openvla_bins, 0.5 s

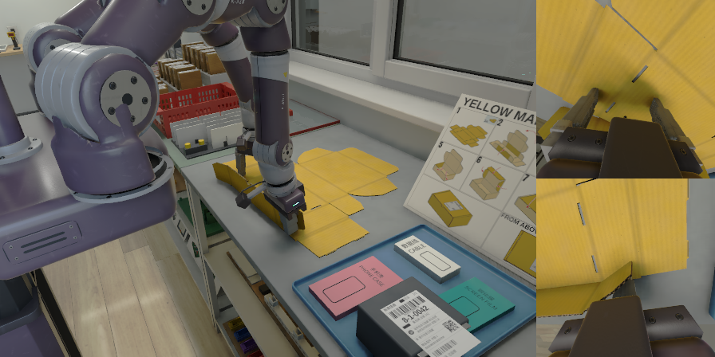R 52 113 873, 19 76 62, 54 44 -72, 0. L -36 -7 1118, 1 90 43, 85 22 -49, 93. Base. Camera 1323, -6 -88 -48

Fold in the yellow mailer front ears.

120 102 177 131 126 132 0 128 128 128 128 128 128 255 128 128 128
